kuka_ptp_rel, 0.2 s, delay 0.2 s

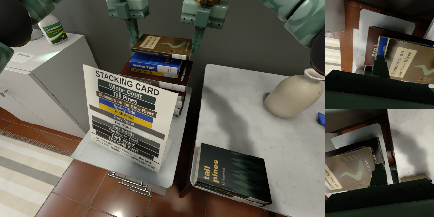R joints 119 1 -80 46 138 -128 101, 654 -28 971, 2 5 -100, -15 -99 -5, 0. L joints 122 18 -91 49 145 -125 68, 680 177 968, 0 -6 -100, -13 -99 6, 0. Torso joints 162. Base. Head 9 52. Camera 227 12 1186, 61 9 -78, 15 -99 0

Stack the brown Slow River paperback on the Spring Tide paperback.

R: PTP_REL {A1 0.04, A2 -0.41, A3 -0.04, A4 -0.52, A5 -0.05, A6 -0.06, A7 -0.09}
L: PTP_REL {A1 -0.07, A2 0.21, A3 0.06, A4 0.06, A5 -0.04, A6 0.05, A7 -0.17}
SET_base({forward 0.5, left 0.5, turn_left 0.14})
